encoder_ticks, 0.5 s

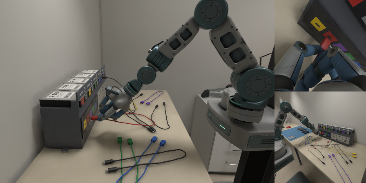R joints -60 81 31 115 -11 -9 76, 662 16 96, 70 -6 -71, -7 -100 1, 0, tips 0 -7 156, -23 0 95, 0 11 156, 16 0 125. Torso joints 580. Base. Camera 574 665 434, -9 -94 -33, -100 8 3
1362,2972,2400,3354,1919,1947,2908,0,0,-7,156,-23,0,95,0,11,156,16,0,125,580,0,0,2048

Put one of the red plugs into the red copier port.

1370,2961,2417,3339,1925,1943,2906,0,0,7,147,-24,0,98,0,-9,142,20,0,120,580,0,0,2048
